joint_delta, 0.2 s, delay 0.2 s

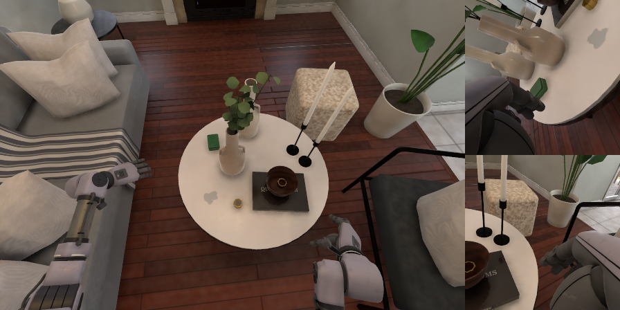R joints -22 -2 130 -13 -68 51, 372 -287 294, 26 28 -92, 71 -70 -2, 96, tips 15 -12 123, 26 105 124, 5 106 125, -16 106 122, -40 102 103. L joints 13 30 78 59 -57 -87, 556 437 212, 42 21 -88, -46 89 0, 96, tips 15 12 123, 26 -105 124, 5 -106 125, -16 -106 122, -40 -102 103. Torso joints 350. Base. Camera 228 5 997, 51 3 -86, 7 -100 0

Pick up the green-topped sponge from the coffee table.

R499501501500499500500 L498500502500500501500 B606456427
